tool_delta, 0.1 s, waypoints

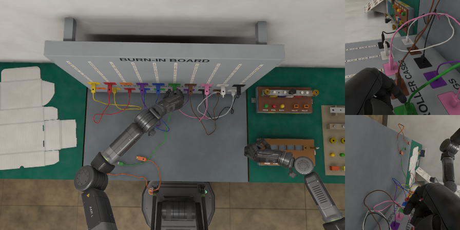R 355 1113 23, -33 59 74, -91 0 -41, 16, tips 17 25 106, 17 69 108, 7 44 74, -10 40 66, -21 39 60. L 17 1090 243, 4 60 80, -100 1 4, 16, tips 15 -25 124, 16 -68 126, 7 -44 66, -10 -42 58, -23 -42 52. Base. Camera 1275, 1 99 13, 100 -1 0

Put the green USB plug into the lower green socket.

R500501499500500500501t500500500m500500500r500500500l501500501 L501501493500500501501t500501500i500499500m499501507r500501505l502502506 B500500500
